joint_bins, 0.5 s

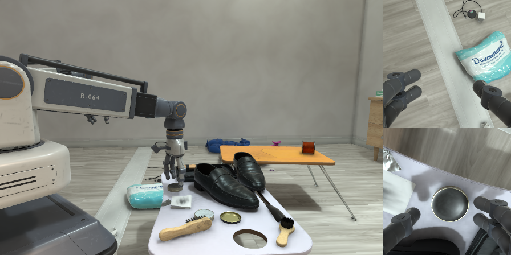R joints 5 81 59 0 -80 -74, 522 -210 301, 0 -1 -100, 36 93 0, 66, tips 0 -42 146, 12 41 146, -12 41 147. L joints 22 97 47 0 -72 90, 575 388 457, 39 17 -91, 38 -92 -1, 64, tips 0 41 145, 12 -40 147, -12 -40 146. Torso joints 114. Camera -79 -808 608, 75 65 -14, 66 -76 0

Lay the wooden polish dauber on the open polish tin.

150 157 104 131 103 167 135 128 128 128 128 128 128 128 128 128 128 128 128 128 128 128 130 128 128 128 128 128 128 128 128 128 128
